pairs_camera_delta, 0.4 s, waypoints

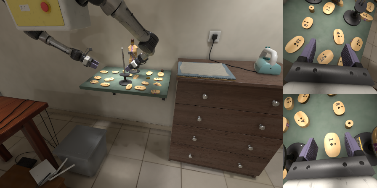R -118 -235 1264, -77 42 49, 25 -50 83, 70. L -390 -250 1208, 84 41 35, 10 50 -86, 67. Base. Camera 1340, -3 -86 -51

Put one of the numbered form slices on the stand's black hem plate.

R: position x=-5 y=+44 z=+27 rotation rx=-0.1 ry=+0.0 rz=-0.1 grip=-5 | L: position x=+0 y=+0 z=+0 | base forward=+0 left=+0 turn_left=+0.0
